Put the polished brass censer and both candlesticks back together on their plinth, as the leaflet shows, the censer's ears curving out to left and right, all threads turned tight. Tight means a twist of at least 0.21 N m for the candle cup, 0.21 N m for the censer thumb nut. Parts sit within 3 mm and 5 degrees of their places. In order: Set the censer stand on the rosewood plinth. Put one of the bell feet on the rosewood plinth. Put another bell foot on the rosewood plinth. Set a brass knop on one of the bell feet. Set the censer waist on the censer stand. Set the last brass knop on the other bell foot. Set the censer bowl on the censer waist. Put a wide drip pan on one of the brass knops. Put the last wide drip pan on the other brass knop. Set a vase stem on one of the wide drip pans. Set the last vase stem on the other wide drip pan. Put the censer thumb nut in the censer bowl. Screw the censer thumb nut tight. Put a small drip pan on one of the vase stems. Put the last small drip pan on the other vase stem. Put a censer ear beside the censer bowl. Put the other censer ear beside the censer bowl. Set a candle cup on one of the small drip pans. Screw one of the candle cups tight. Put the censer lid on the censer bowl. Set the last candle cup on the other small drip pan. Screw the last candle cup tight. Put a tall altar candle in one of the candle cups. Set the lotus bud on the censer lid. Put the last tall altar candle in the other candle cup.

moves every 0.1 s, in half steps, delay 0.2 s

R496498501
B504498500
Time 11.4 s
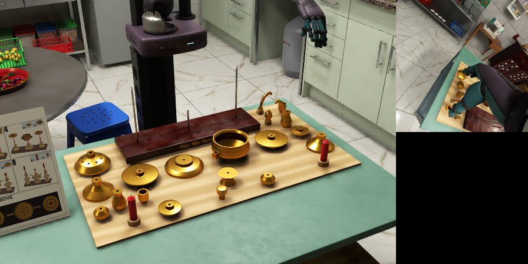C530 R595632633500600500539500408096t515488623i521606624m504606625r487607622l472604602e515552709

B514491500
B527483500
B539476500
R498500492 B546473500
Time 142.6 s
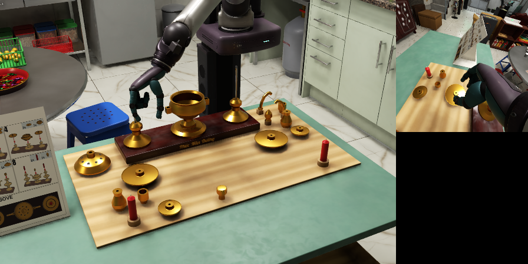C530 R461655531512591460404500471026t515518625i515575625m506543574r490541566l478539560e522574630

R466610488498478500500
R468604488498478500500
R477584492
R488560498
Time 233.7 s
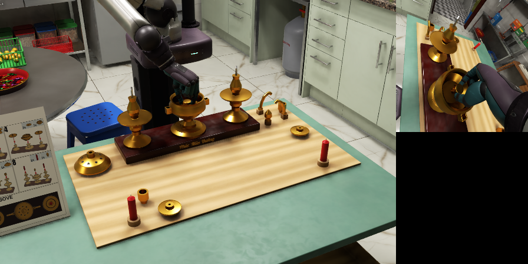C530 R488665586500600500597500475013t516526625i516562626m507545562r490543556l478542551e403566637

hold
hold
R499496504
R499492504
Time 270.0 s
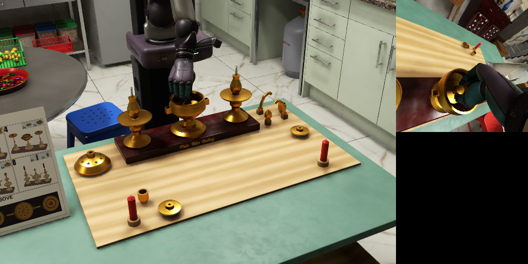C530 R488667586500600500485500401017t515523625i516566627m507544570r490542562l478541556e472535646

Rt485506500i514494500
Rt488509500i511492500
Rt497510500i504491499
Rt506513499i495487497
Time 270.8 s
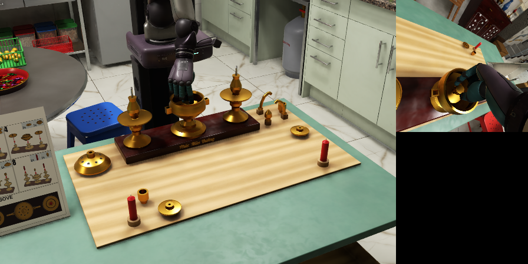C530 R488667587500600500485500401003t501532625i529554626m507544570r490542562l478541556e472535646

Rt513511498i493489495
Rt514512497i493489495
Ri493488494
Rt513515495
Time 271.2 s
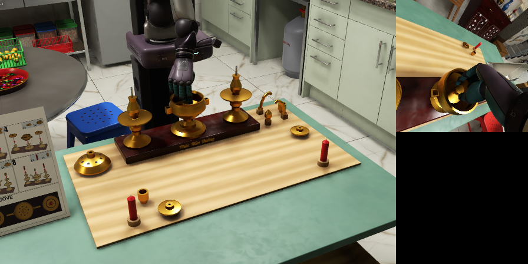C530 R488666586500600500485500401008t505528625i525558627m507544570r490542562l478541556e472535646

Rt512516495i496486494
hold
Rt503500500i496501500
Rt501497500i497503500
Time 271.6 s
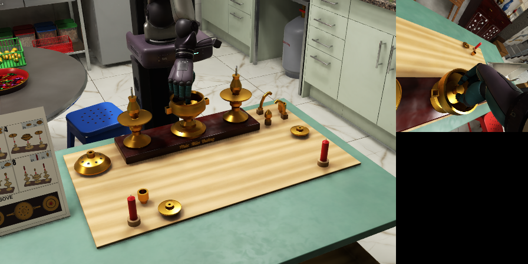C530 R488667586500600500485500401012t513526625i518562626m507544570r490542562l478541556e472535646

Rt500495500i498504500
Rt497497500i503503500
Rt491500500i510500500
Rt486505500i514496500
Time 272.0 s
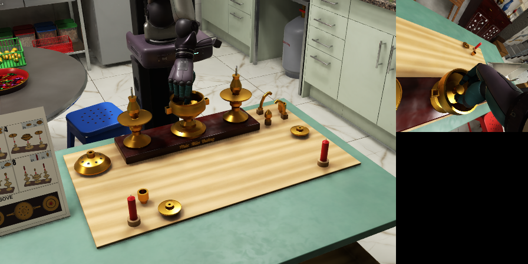C530 R488667586500600500485500401018t514522625i516566627m507544570r490542562l478541556e472535646

Rt486508500i514492500
Rt493509499i507491499
Rt503512499i498488498
Rt511514499i492485496
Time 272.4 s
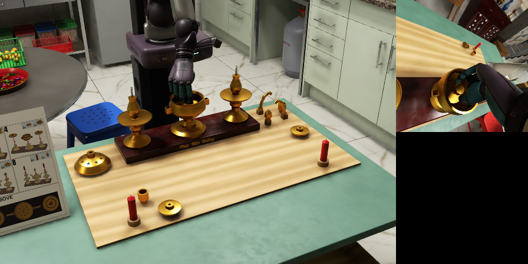C530 R488667586500600500485500401009t498528625i532559627m507544570r490542562l478541556e472535646

Rt512514498i491485495
Rt513509499i493489496
Rt514509499
Rt514510498i493490495
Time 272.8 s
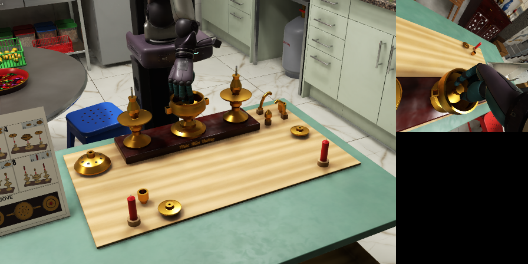C530 R488667587500600500485500401003t501531625i528555626m507544570r490542562l478541556e472535646

Rt514512498
Rt514513496i493489494
Rt514514496i494487495
Ri495486495
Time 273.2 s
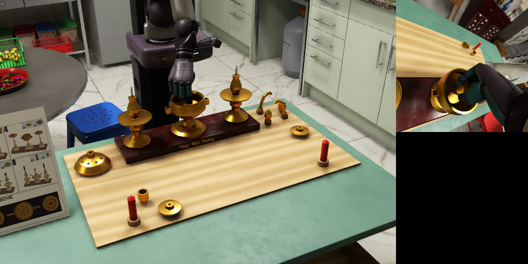C530 R488667586500600500485500401009t506528625i524559627m507544570r490542562l478541556e472535646

Rt511516496i496485495
Rt509517495
Rt502498499i497502499
Rt500495499i500505499
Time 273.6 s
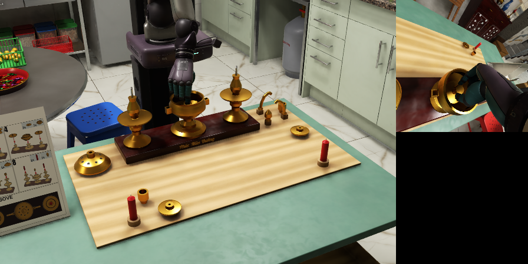C530 R488666586500600500485500401012t515526625i515562627m507544570r490542562l478541556e472535646

Rt497495500i502504500
Rt492498500i507501500
Rt486503500i512497500
Rt485507500i514493500
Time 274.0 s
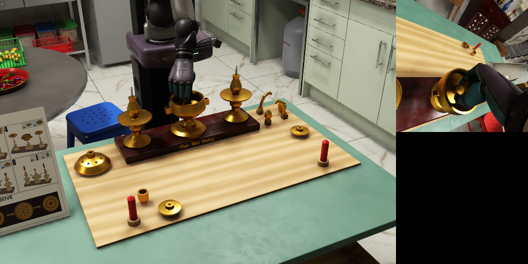C530 R488667586500600500485500401019t513521625i518566627m507544570r490542562l478541556e472535646

Rt490509500i510492500
Rt499510500i502490499
Rt508514499i494486497
Rt512515498i491484495
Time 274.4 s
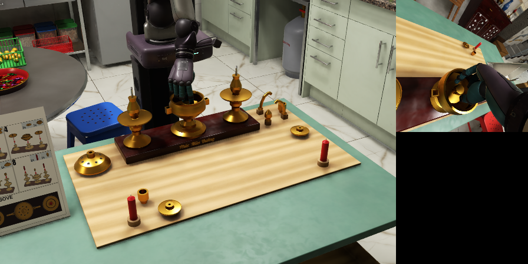C530 R488667586500600500485500401006t499530625i531558626m507544570r490542562l478541556e472535646

Rt513510499i493489496
Rt513509499
Rt514510498i493490495
Rt514511498
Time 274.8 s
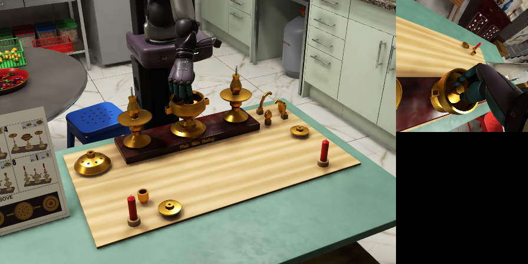C530 R488667586500600500485500401004t502530625i528555626m507544570r490542562l478541556e472535646

Rt514512497i493489495
Rt513514496i493488494
Rt513515496
Rt512516495i496486494
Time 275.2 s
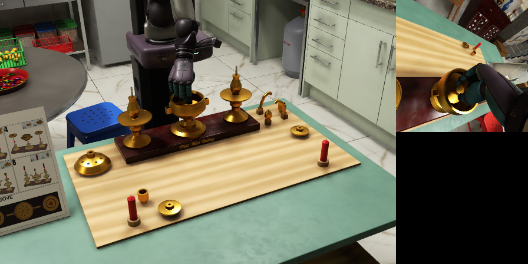C530 R488667586500600500485500401009t506527625i524559627m507544570r490542562l478541556e472535646

Ri499485495
Rt503499499i497501500
Rt501496500i498504500
Rt499495500i499504500
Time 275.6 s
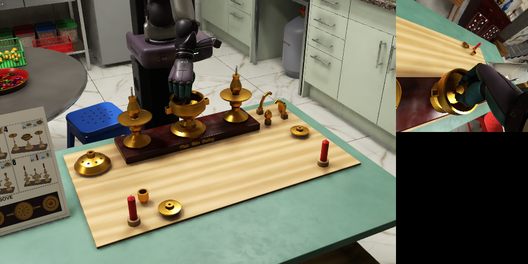C530 R487667586500600500485500401013t515526625i517563627m507544570r490542562l478541556e472535646

R498500502t495497500i504502500
Rt489501500i510499500
Rt485506500i514495500
Rt487508500i513493500
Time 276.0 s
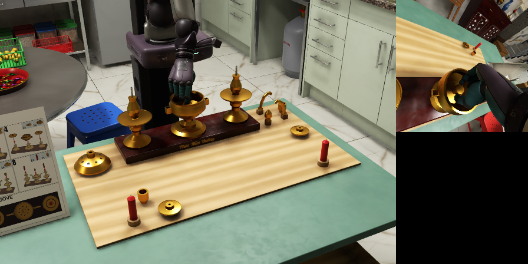C530 R488667586500600500485500401018t510522625i520566627m507544570r490542562l478541556e472535646

Rt495509500i505491499
Rt505512499i497488497
Rt511515499i491484496
Rt514510499
